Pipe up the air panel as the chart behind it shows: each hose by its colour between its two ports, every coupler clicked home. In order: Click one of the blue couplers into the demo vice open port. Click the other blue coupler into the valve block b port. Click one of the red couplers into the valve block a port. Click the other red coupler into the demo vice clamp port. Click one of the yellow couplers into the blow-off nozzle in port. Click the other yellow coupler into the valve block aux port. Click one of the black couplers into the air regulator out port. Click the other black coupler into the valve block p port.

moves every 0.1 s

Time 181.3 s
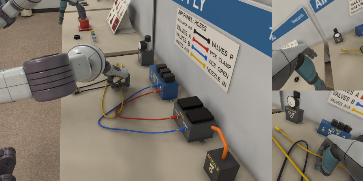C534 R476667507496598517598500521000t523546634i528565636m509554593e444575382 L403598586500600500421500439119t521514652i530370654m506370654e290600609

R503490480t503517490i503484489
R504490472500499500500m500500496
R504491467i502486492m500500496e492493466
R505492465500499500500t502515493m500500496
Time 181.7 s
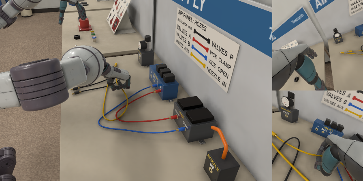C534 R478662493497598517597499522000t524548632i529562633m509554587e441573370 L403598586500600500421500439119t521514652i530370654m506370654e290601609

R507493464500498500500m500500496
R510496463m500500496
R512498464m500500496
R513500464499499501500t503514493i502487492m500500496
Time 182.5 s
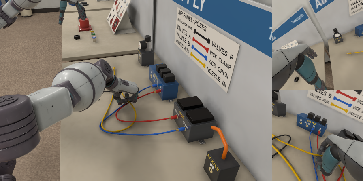C534 R488661462496599516597500526000t523549632i529562634m509556579e433580339 L403598586500600500421500439119t521514652i530370654m506370654e290601609

R513499465500499500500e486506473
R512500467500499500500t503515493e486504475
R510499473
R507500481500499500500
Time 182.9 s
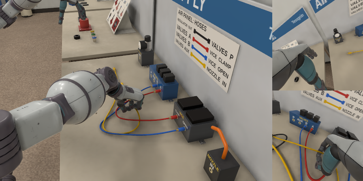C534 R493661450496599517596500527000t523549632i529562634m509556578e427582328 L403598586500600500421500439119t521514652i530370654m506370654e290601609

R504501490
R502501496
R500500499
hold
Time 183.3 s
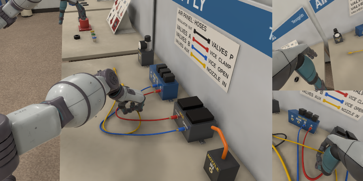C534 R494661447495599516596500528000t523549632i529562634m509556578e426583326 L403598586500600500421500439119t521514652i530370654m506370654e290601609

hold
hold
hold
hold
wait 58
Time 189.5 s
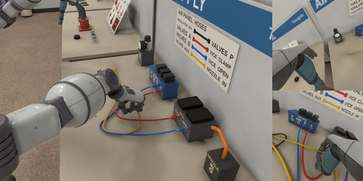C534 R494661447495599516596500528000t523549632i529562634m509556578e426583326 L403598586500600500421500439119t521514652i530370654m506370654e290601609

Li498500500m500515500
Li495500500m500548488
Li493500499m502568459
Li494500499m503555442
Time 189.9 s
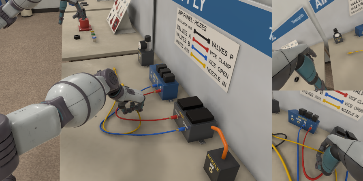C534 R494661447495599516596500528000t523549632i529562634m509556578e426583326 L403598586500600500421500439098t521514652i525371653m506420639e290601609

Lm503525454
hold
Lm500501494
hold
L500501499t500498500i500509502
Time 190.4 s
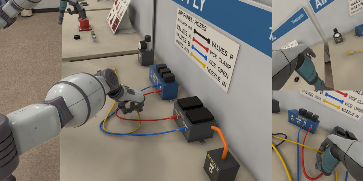C534 R494661447495599516596500528000t523549632i529562634m509556578e426583326 L403598586500600500421500439085t521514652i522371653m509446593e290601609

L503504495499498500500t500495501i500512502
L508508489499496500500t500492501i500514501
L515516478499493499500t500491501i500511500
L521523469499490499500t500490500i500510500
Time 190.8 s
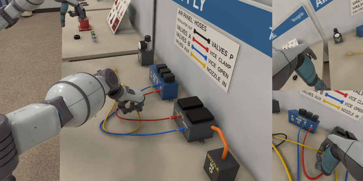C534 R494661447495599516596500528000t523549632i529562634m509556578e426583326 L407602581501600499425500434069t522505653i522387654m509446593e295602609

L525526463499489499500t500490500i500510498e536504496
L526528461498488498500t500489500i500511493
L526528460498488498500t500489500i501510487e540500492
L525529460499488498500t500490497i502509484e537488491
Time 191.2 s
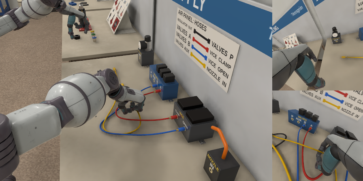C534 R494661447495599516596500528000t523549632i529562634m509556578e426583326 L418614564504600497438500422048t522492653i522402647m509446593e312603606

L526528460499488498500t501490490i503509488e537479489
L526528460498488498500t502489483i502509494e538474486
L526528460498488498500t502491484i502509499e540472483
Re500501500 L525528460499488498500t501492490i501505500e542470479
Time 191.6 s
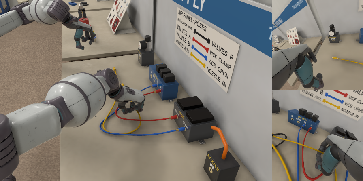C534 R494661447495599516596500528000t523549632i529562634m509556578e426583326 L430627547508600496454500411028t524477637i525414635m509446593e329593601

Re500501500 L525528460499488498500t500491496i500504500e544469475
L526527460499488498500t500491499e544467471
L526528460499488497500t500493499e546474467
L525528460499488497500t500503499i500503499e547480463
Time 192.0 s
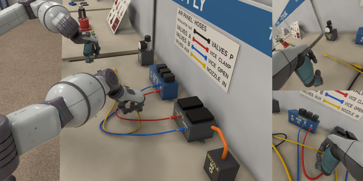C534 R494661447495599516596500528000t523549632i529562634m509556578e426584326 L442639530511599497471500404016t524467634i526417635m509446593e349580588

L525528460499488498500t500499498i501507497m500500497e547490462
L525528460499488498500t500501500i500500501m500499500e547502461
L524527462500488497500t500497500i499498501m500500501e543499459
L522526465500489498500i500500501m500500501e538499460
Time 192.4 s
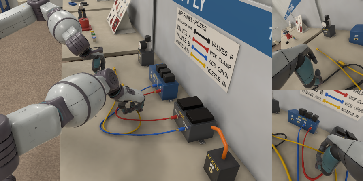C534 R494661447495599516596500528000t523549632i529562634m509556578e426584326 L453652513515599498490500401015t524468633i526419635m509445593e369577571

L516517474500492498500t500498500i500499500
R500499500 L509510485500496499500
L504505494499498499500
Li500499500
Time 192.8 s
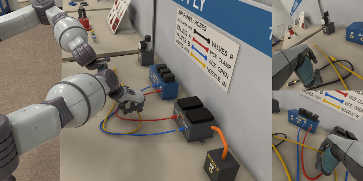C534 R494661447495599516596500528000t523549632i529562634m509556578e426583326 L458657506517599500498500400013t524466633i526419635m509446593e378580562

L500500499
hold
hold
hold
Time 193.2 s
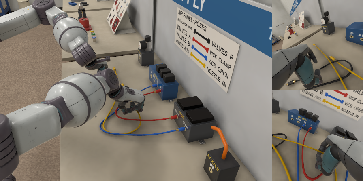C534 R494661447495599516596500528000t523549632i529562634m509556578e426583326 L459657505518598499498500400014t524466633i526418635m509446593e378580562

hold
L504504502
L508509503
L512515503
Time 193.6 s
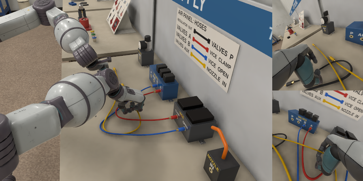C534 R494661447495599516596500528000t523549632i529562634m509556578e426583326 L460659506517598499498500400014t524466633i526418635m509446593e378581562

L514517503501500500500
L510517503e507506494
L506515501
L503510500
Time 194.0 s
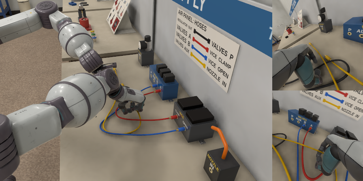C534 R494661447495599516596500528000t523549632i529562634m509556578e426584326 L465666507517599500498501400014t524466633i526418635m509446593e381585560

L501506500t500499500i500502500
L500504500t500496500i500505500
L500503500
Lt500496500i501505500
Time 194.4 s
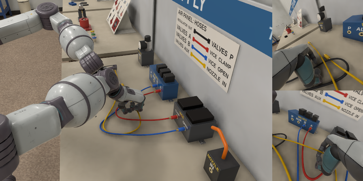C534 R494661447495599516596500528000t523549632i529562634m509556578e426583326 L465668507517598500498501400009t524463633i526422635m509446592e381586560

Li501505500
Li501505500
Lt500498500i500505500
Lt500497500i500505500
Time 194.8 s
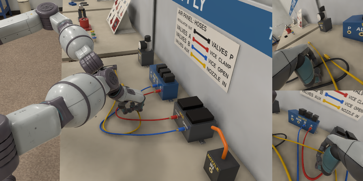C534 R494661447495599516596500528000t523549632i529562634m509556578e426583326 L465668507517598500498501400003t524460633i527428635m509446592e381586560

Lt500496500i500505500
Lt500496500i501505500
Lt500496501i501505500
Lt500496501i501505500
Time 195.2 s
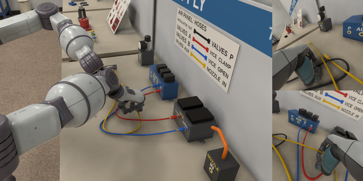C534 R494661447495599516596500528000t523549632i529562634m509556578e426583326 L465668507517598500498501400000t524457633i528433636m509446592e381586560

L500499501t500495500i500502499
L500494501t501494497i501506496m500500499
L500489502t501488494i502512493m500500496
L499487503t502487493i503514492
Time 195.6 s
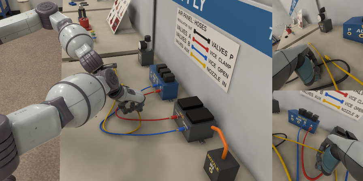C534 R494661447495599516596500528000t523549632i529562634m509556578e426584326 L465666507517598500498501400000t524455634i528433636m509446592e381585560

R500498500 L498489505t501492496i502510495m500500496
R500497500 L497493509500499500500t501493497i502508496m500500496
R500494500 L496498513500497500500m500500496e493497508
R500489500 L495503516500496500500m500500496e493498508
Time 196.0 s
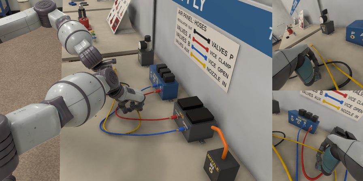C534 R494660447495599516596500528000t523549632i529562634m509556578e426583326 L464663511518598501500500400000t525455633i529434636m509445586e378583563

R499484500 L494507516500496500500m500500496
R499483499e498501497 L494511516500496501500m500500496
R500484500e499505497 L495511517500495501500m500500496
R501489500e499504497 L495507518500495500500m500499497
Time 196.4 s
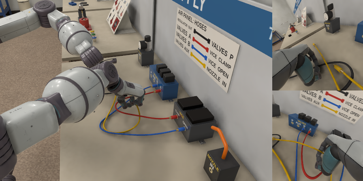C534 R494653447496599516596500528000t523549632i529562634m509556578e425583325 L461666518517599501506500400000t525455633i529435636m509445581e376585566

R500494500 L493503520500496500500
R499496500 L491500522500496500500
L490499523500495500500e488499513
L491500521500495500500e489498511
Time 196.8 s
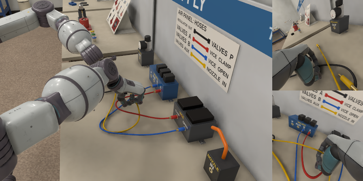C534 R494651447495599516596500528000t523549632i529562634m509556578e425583325 L457667528517599502514500401000t525455633i529434636m509444579e371586572

L492500517501496500500e491499509
L494500511501497500500e494500506
L496500507500498500500e496501504
Le499500501
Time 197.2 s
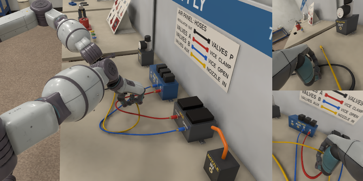C534 R494651447495599516596500528000t523549632i529562634m509556578e425583325 L455667533517598504518500402000t525455633i529435636m509444579e368586575

hold
hold
hold
hold
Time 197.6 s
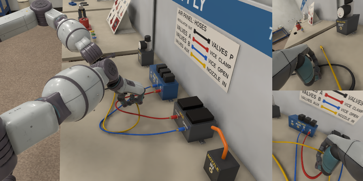C534 R494651447495599516596500528000t523549632i529562634m509556578e425583325 L454667534517599504519500402000t525455633i529435636m509444579e368586575

hold
hold
hold
hold
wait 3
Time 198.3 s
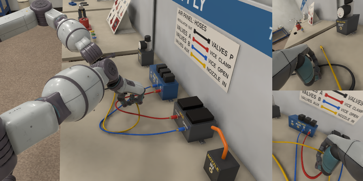C534 R494651447495599516596500528000t523549632i529562634m509556578e425583325 L454667534517599504519500402000t525455634i529435636m509444579e368586575

hold
hold
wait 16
R504500500500502500500 L500501500t500495497i500505496m500500501
R509500500500503500500 Lt500505501i498493499m500501506
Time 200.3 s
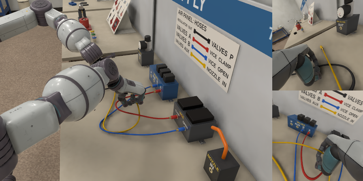C534 R495651447496599516596500526000t523549632i529562634m509556578e425583325 L454667533517598504519500402000t524455633i528434636m509444579e368586575

R515500501500505500500 L500500500t500514500i497481499m500501511
R519501501500507500500 L500498500t500518501i497478500m500499509
R518504501500507499500 L500496500t500514500i498483500m500500507
R514508501501505499500 L500495500m500500504
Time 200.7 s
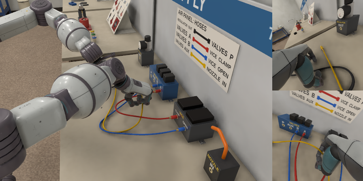C534 R503652448497599517598500518000t523549632i529562634m509556578e428583329 L455666534517598504519500402024t524473634i525411635m509445591e368586575

R508515501 L500492500m500501503
R504520500500501500500e504504505 L499487500
R502522500 L497479503
R501521501 L493472508
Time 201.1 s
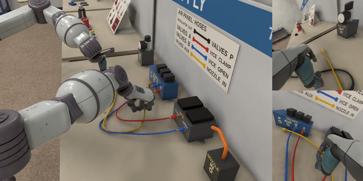C534 R505661448497598517599500516000t523549632i529562634m509556578e429585331 L454659534517598504518500402026t524474634i525410635m509446593e366583576

R501517501 L486468515e481479511
R501510501 L481467521e474465511
R500505500 L481472519e474467510
L485479514
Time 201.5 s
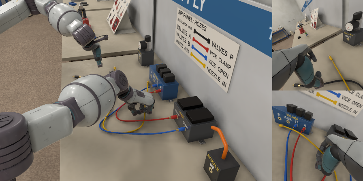C534 R505665448497598517599500516000t523549632i529562634m509556578e430588332 L446646542518598503518500402026t524474634i525410635m509446593e356571580

L493489507
L499498502
hold
hold
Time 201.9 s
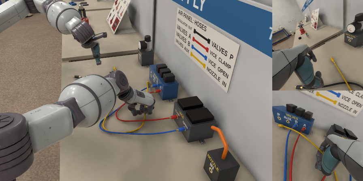C534 R505665448497598517599500516000t523549632i529562634m509556578e430588332 L445645543517598503518500402026t524474634i525410635m509446593e353569582

hold
hold
hold
hold
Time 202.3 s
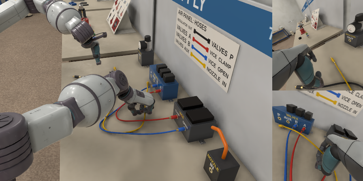C534 R505665448498598517599500516000t523549632i529562634m509556578e430588332 L445645543517598503519500402026t524474634i525410635m509446593e354569582

hold
hold
hold
hold
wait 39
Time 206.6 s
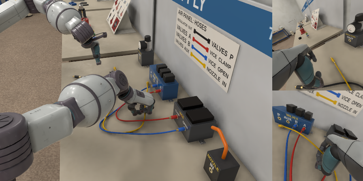C534 R505665448497598517599500516000t523549632i529562634m509556578e430588332 L445645543517598503519500402026t524474634i525410635m509446593e354569582

R497495499500499500500 L497496503500501500500t500496499i500503500
R494490498500498500500 L493491508500504501500t500494499i501505500
R491482496500496499500 L486484515500508502500
R488476495500494499500e491491489 L481477520500512502500t500497500i501505500
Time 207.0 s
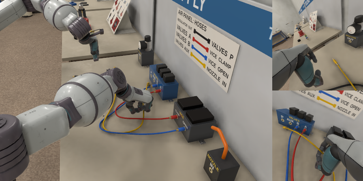C534 R502660447497599517598499521000t523549632i529562634m509556578e429587329 L441640548515599502510500400018t524469633i526415635m509446593e348568585

R487475495500494500500 L477473525500515502500i500504500
R487479496500495501500 L475470527500516503500e452492522
R489490496 L474471528500516504500t500498500e449493521
R492499496500499500500 L475470528500516503500t500499499i500503499m500500499e449495518
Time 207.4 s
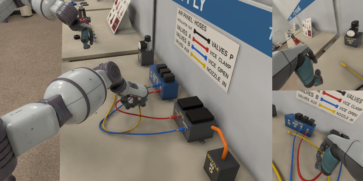C534 R497653445496599517597499526000t523549632i529562634m509556578e425584325 L429627559511599499485500401014t524467633i526418635m509446593e327565594

R495509497 L475470528501516503500t500501500i500500501m499500500e450503518
R498516499 L475470527501516503500t499500500i500501500m499500500e454516519
R499521500 L475471527501516503500t500499501i500499501m500500501e458524518
R500522501 L475471528501516504500i500499500e459522515
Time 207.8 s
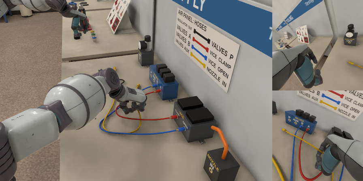C534 R496660444496599517596499526000t523549632i529562634m509556578e425586324 L418614570506600498461500408014t524466633i526419635m508446593e307570602

R500517500 L475471528501516503500t500499500e461522512
R500511499 L475470526501516503500e464521510
L475472525502515503500e467514506
L479476522502513502500e472511504
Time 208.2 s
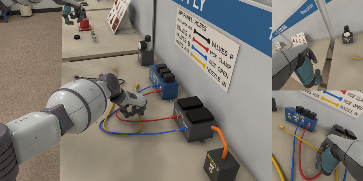C534 R496664444496599517596499526000t522549632i529562634m509556578e425588324 L408603580501600499443500418013t524466633i526418635m508446593e291578606

R500500500 L485483515501510502500e482510503
L491489510500506501500e490508502
hold
L500499501
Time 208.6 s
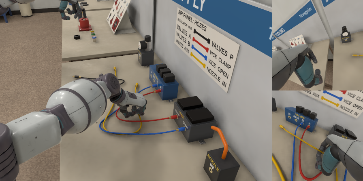C534 R496664445496599517596499526000t522549632i529562634m509556578e426588324 L403598585500600500435500424013t524465633i526418635m508446593e285581607

hold
hold
hold
hold
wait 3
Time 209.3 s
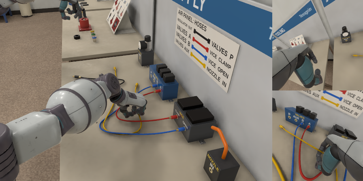C534 R496664445496599517596499526000t522549632i529562634m509556578e426588324 L403598585500600500435500424013t524465633i526418635m508446593e285581607

hold
hold
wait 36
R501499500t503512496i501490495m500499501
R503498501t500496508i498506507m500499506
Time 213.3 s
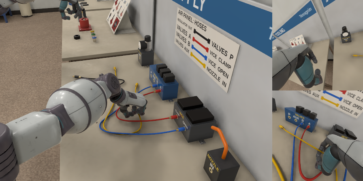C534 R496664445496599517596499526000t522550633i530562635m509556579e426588324 L403598585500600500435500424013t524465633i526418635m508446593e285581607

R503497502t498476516i495529516m500500509
R503498501t498467515i496534514m500499512
R504498501i493534507m500499509
R504497501t499486502i494526502
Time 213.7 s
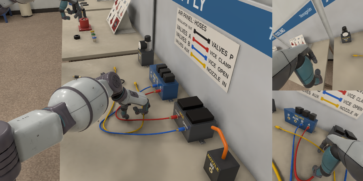C534 R498663445496599517596499526035t520520650i524597651m509554591e426588325 L403598585500600500435500424013t524465633i526418635m508446593e285581607

R503497501i496511501
R503498501t501497500i500499500
R503498501i501493500
R502496501t500499500i501495500
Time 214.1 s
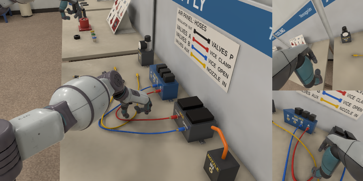C534 R499661446496599517596499526044t521515650i521604651m509554593e427587326 L403598585500600500435500424013t524465633i526418635m508446593e285581607

R501488501
R500479502
R498472510e501485506
R496471518t501499500i500498497
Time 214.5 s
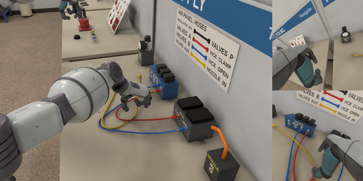C534 R499652449497598517596499526044t521515650i521603651m509554593e427584327 L403597585500600500435500424013t524466633i526418635m508446593e285581607

R497481519499501500500t502502495i502494492
R500495517500502500500t503507488i503492487
R501501523500503500500t503510484i503491487
R501502532500505500500t501511489i502491492
